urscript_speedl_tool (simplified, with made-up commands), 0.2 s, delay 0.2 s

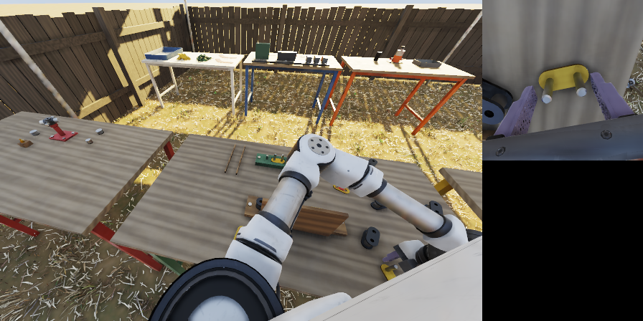R 469 580 99, 1 100 -1, 9 -1 -100, 68. Base. Camera 618, 0 71 71, 100 0 0

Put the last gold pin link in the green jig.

speedl(in_tool([0.000, 0.000, 0.000, 0.00, 0.00, 0.00]), a=5)
rq_move(167)
set_base([0.000, 0.000, 0.00])
